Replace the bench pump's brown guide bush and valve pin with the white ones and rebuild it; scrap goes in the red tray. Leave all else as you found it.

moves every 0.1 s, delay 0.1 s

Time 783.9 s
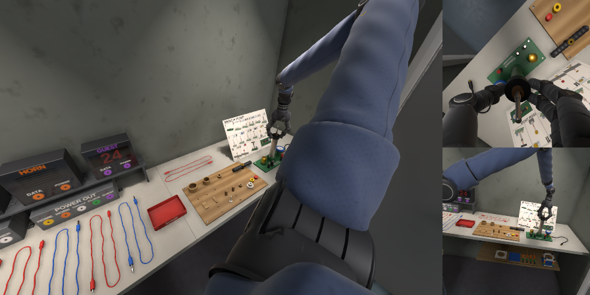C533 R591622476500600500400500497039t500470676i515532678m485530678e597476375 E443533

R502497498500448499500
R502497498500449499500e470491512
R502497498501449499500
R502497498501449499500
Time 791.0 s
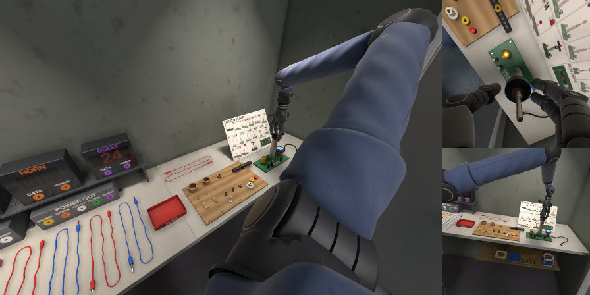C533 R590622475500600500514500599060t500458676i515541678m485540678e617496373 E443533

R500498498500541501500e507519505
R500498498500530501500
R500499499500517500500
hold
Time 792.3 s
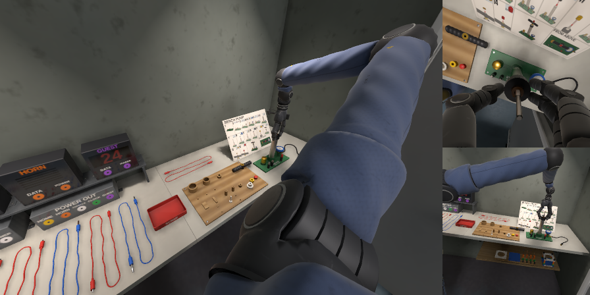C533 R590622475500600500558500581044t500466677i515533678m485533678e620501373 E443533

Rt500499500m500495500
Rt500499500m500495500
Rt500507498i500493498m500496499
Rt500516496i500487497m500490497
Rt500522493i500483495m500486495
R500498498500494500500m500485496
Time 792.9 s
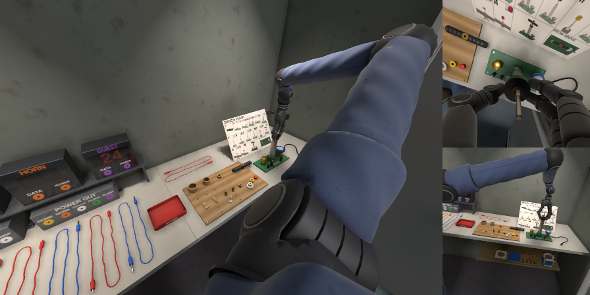C533 R590622475500600500558500581040t500468676i515532678m485529678e620501373 E443533

R500498498500482500500i500483496
R501497498500469499500m500485496
R501497498500457499500
R501497498500450500500e484484505
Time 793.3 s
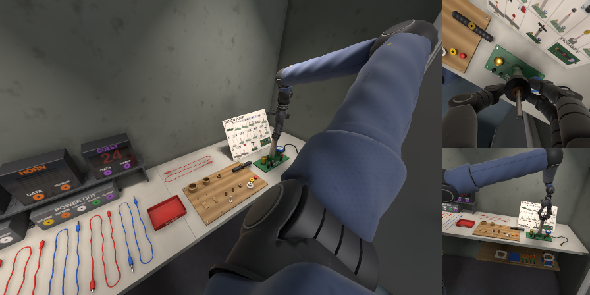C533 R590622475501600500527500596039t500469676i515532678m485529678e617496373 E443533

R501497498500449500500
R501497498500449499500
R502497498500448499500
R501497498500448500500e477484508
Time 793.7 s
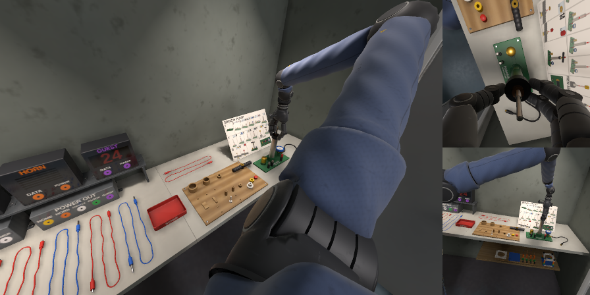C533 R591622475501600501451500587039t500470676i515532678m485530678e610487373 E443533

R501497498500448500500
R501497498500448499500
R501497498500448499500
R502497498500449499500
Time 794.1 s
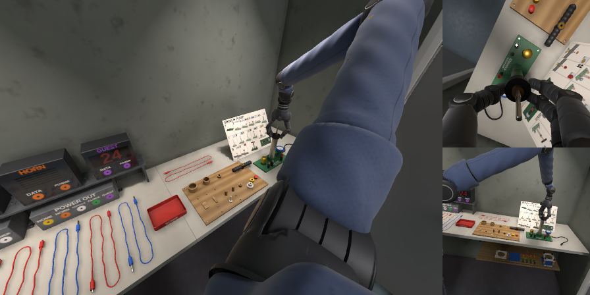C533 R591622476500600501404500526039t500470676i515532678m485530678e600478374 E443533

R501497498500449499500e471488512
R501497498500448499500
R501497498500448499500
R502497498500448499500
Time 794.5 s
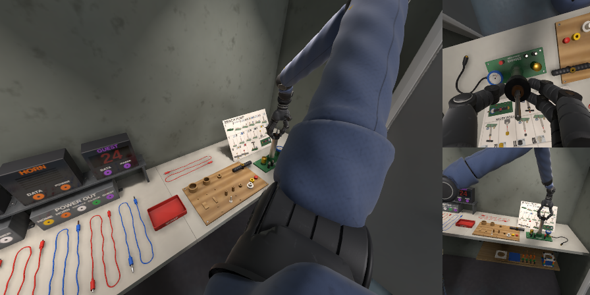C533 R591622476500600500413500450039t500470676i515532678m485529678e589472376 E443533

R502497498501449499500
R502497498501449499500
R502497498501448499500e467496513
R502497499501448499500
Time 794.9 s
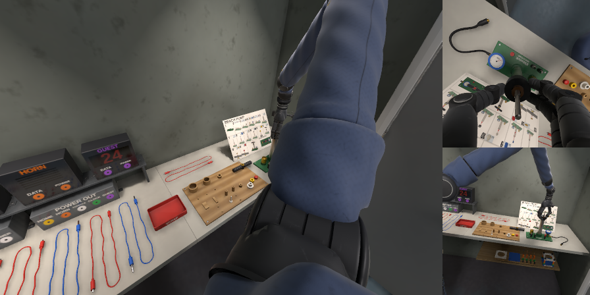C533 R591622476500600499474499403039t500469676i515532678m485529678e575467379 E443533

R502497499501449499500
R502497498501449499500
R502497499501448500500
R502497499501448500500
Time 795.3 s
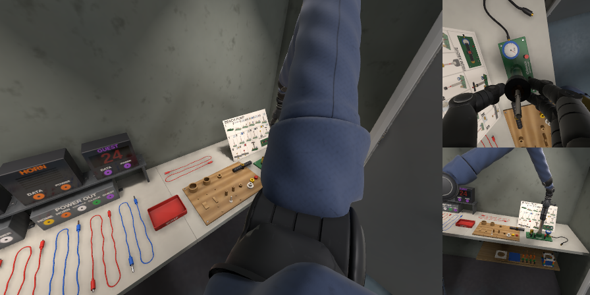C533 R591622476501600499550499413039t500469676i515532678m485529678e562465383 E443533

R503497499501448500500
R503497499501449500500
R502498499501449500500e473511515
R502498499501448500500
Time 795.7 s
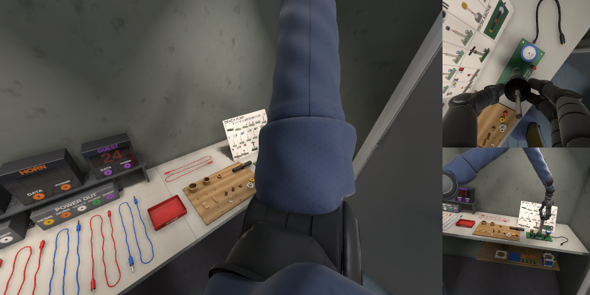C533 R591621476501600499597499474039t500469676i515531678m485529678e548466388 E443533

R502497499501448500500
R502498499501448501500
R502498498500448500500
R502498498500449500500
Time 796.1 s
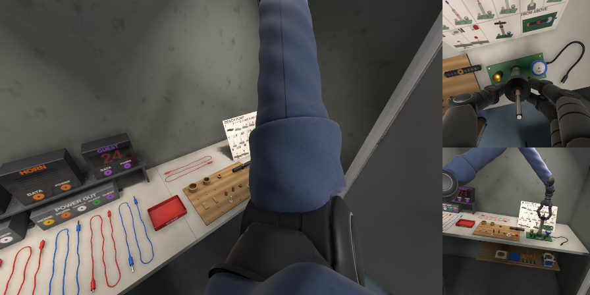C533 R591621475501600500586500551039t500469676i515531678m485529678e536471392 E443533

R502498498500449500500e480524517
R502498499500454500500
R501498499500463500500
R501498498500476501500
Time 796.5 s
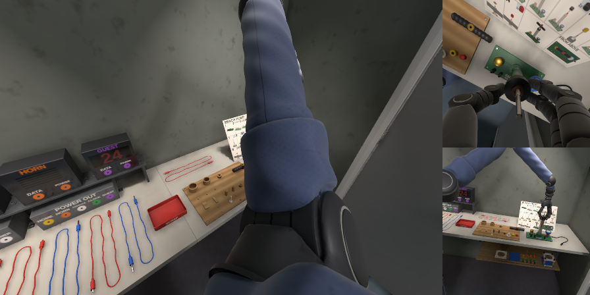C533 R592621475501600500531500595039t500469676i515531678m485529678e526477397 E443533

R501498498500490501500
hold
R500498498
hold
